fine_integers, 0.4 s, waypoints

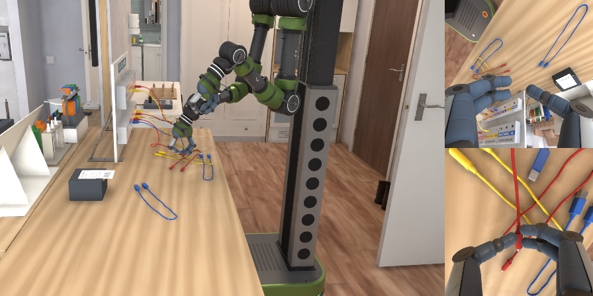R 472 73 835, 0 -6 -100, -93 -36 3, 4, tips 0 -11 129, 12 10 130, -12 11 131. L 421 367 1095, 22 -26 -94, 76 65 0, 21, tips 0 19 130, 12 -19 131, -12 -19 131. Base. Camera 529 1759 1429, -13 -94 -31, -99 12 5
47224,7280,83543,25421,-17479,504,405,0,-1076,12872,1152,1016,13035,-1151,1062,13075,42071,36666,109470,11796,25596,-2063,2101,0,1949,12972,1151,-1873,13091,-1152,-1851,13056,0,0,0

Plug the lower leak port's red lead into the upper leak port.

47242,7320,84552,25462,-17502,396,0,0,-577,12673,1151,615,12834,-1152,660,12871,42072,36676,109462,11684,25685,-1938,2082,0,1934,12970,1151,-1862,13099,-1151,-1824,13043,1,19,0
